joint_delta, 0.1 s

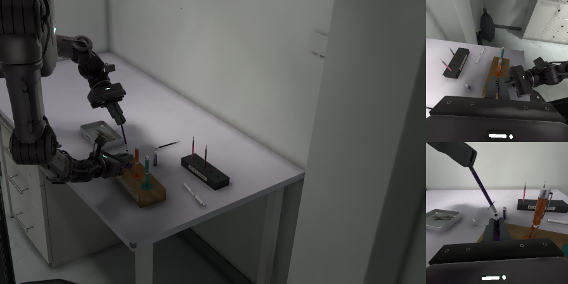R joints 1 2 -80 53 39 19 -156, 324 163 75, 72 66 -21, 68 -74 0, 9. L joints -40 28 16 114 -61 -3 5, 306 193 195, 39 -70 -60, -87 -49 0, 4. Torso joints 899. Base. Camera 204 -1387 998, 22 85 -48, 97 -22 6

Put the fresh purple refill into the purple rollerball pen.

R500500500500500500500491 L504499495491503500493496 B500500500
